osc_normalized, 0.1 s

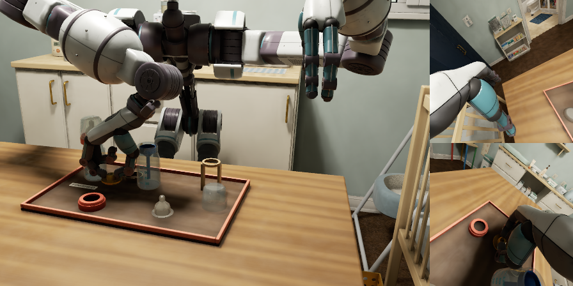R 754 -31 43, 0 0 -100, 1 -100 0, 6, tips 24 37 133, 27 73 135, 9 54 85. L 861 391 304, 0 0 -100, -100 0 0, 119, tips 22 14 152, 30 -130 154, 6 -130 154. Camera 1589 299 436, -94 -10 -33, -11 99 2

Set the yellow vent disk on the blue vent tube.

[-0.014, 0.023, 0.133, 0.001, 0.000, 0.030, 1.00, 0.000, 0.000, 0.000, 0.000, 0.000, 0.000, 0.000, 0.000, 0.000, 0.000, 0.000, 0.000, 0.000, 0.000, 0.000, -1.00, 0.000, 0.000, 0.000, 0.000, 0.000, 0.000, 0.000, 0.000, 0.000]
